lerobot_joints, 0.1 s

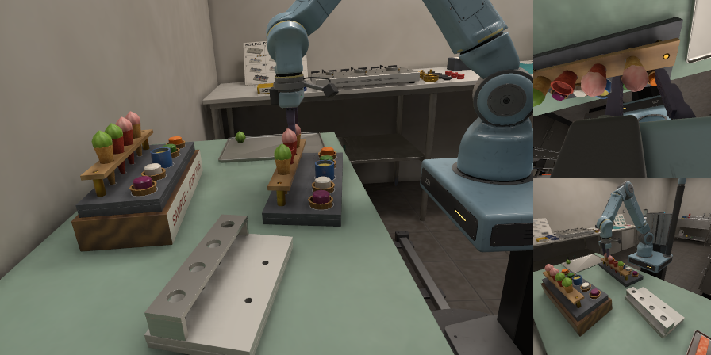R joints 24 27 31 111 -33 55 12, 516 -5 976, -1 0 -100, -17 -99 0, 41. Torso joints 508. Base. Camera 529 814 1186, 6 -93 -37, -100 -4 -8
{"j1.pos": 24.5, "j2.pos": 27.4, "j3.pos": 31.3, "j4.pos": 111.1, "j5.pos": -33.5, "j6.pos": 54.7, "j7.pos": 12.5, "grip.pos": 57, "t1.pos": 508.1, "forward.pos": 0.0, "left.pos": 0.0, "turn_left.pos": 0.0}

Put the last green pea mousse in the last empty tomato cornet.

{"j1.pos": 25.1, "j2.pos": 25.6, "j3.pos": 32.1, "j4.pos": 109.7, "j5.pos": -32.8, "j6.pos": 58.2, "j7.pos": 10.1, "grip.pos": 57, "t1.pos": 508.1, "forward.pos": 0.0, "left.pos": 0.0, "turn_left.pos": 0.0}
